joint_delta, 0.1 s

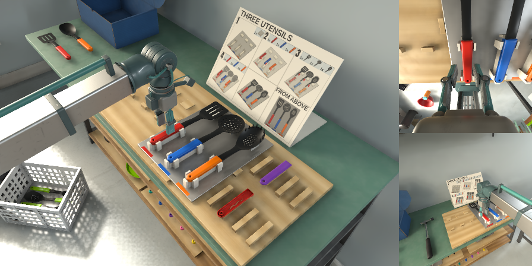R joints -1 95 156 142 0 -95 1, 805 16 88, 0 0 -100, 1 -100 0, 35. Torso joints 556. Base. Camera 433 -600 776, 44 54 -71, 77 -63 0

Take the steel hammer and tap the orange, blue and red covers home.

R460513509509500486535500 B500500500
